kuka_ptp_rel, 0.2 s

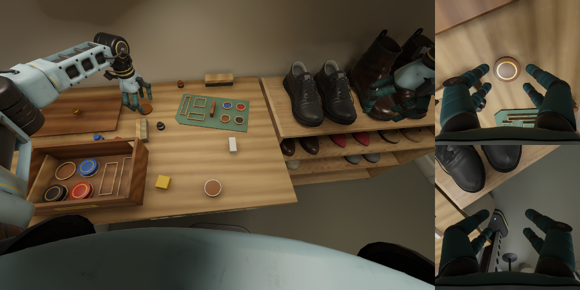R joints 84 72 -72 91 -92 103 -52, 474 -419 995, 0 0 -100, -33 -95 0, 57, tips 19 -37 130, 19 36 131, -19 36 131, -19 -36 131. L joints 83 43 -94 60 -90 79 8, 583 347 844, 0 0 -100, 99 -14 0, 58, tips 19 37 131, 19 -37 131, -19 -37 131, -19 36 131. Torso joints 665. Base. Camera 121 5 1348, 50 4 -87, 8 -100 0

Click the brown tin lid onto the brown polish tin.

R: PTP_REL {A1 0.00, A2 -0.03, A3 -0.01, A4 -0.05, A5 -0.01, A6 -0.01, A7 -0.03}
L: PTP_REL {A1 -1.12, A2 -0.16, A3 -0.09, A4 -0.33, A5 -0.15, A6 -1.41, A7 -0.13}
L: GRIP(56.9)
